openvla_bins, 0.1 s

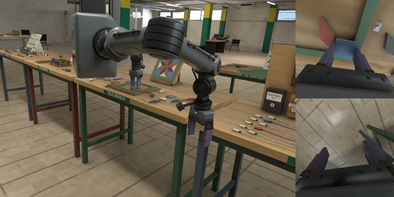R 199 153 897, -5 95 30, -36 -30 88, 94. L -88 -90 1650, -4 96 29, 72 23 -65, 52. Base. Camera 460, 5 -95 -30

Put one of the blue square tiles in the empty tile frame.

128 128 128 128 128 128 255 128 128 128 128 128 128 115 128 128 128
